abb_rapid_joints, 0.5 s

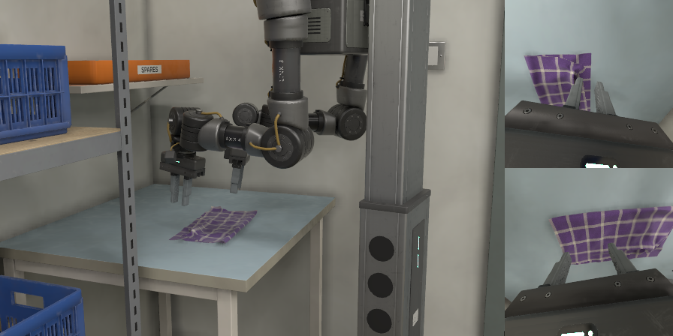R joints 4 1 -51 99 25 -93 1, 355 -8 877, 12 9 -99, -41 91 4, 69. L joints -5 -6 6 108 -40 -95 -56, 391 209 881, 14 -1 -99, 99 3 14, 24. Torso joints 945. Base. Camera -532 1389 1236, 50 -85 -18, -86 -51 -1
T_ROB_R: MoveAbsJ [3.6,0.7,-50.6,99.4,25.4,-92.8,1.4], vmax, fine, tool0;
T_ROB_R: g_MoveTo 68.9;
T_ROB_L: MoveAbsJ [-5.2,-5.6,5.7,108.0,-39.9,-95.5,-55.6], vmax, fine, tool0;
T_ROB_L: g_MoveTo 23.9;
Set_torso [944.7];
Set_base [0.0,0.0,0.0];

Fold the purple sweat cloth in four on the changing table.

T_ROB_R: MoveAbsJ [4.7,0.0,-56.3,95.6,27.7,-90.8,7.5], vmax, fine, tool0;
T_ROB_L: MoveAbsJ [-5.0,-3.3,4.9,105.5,-47.8,-91.9,-68.3], vmax, fine, tool0;
Set_base [0.1,0.0,0.0];
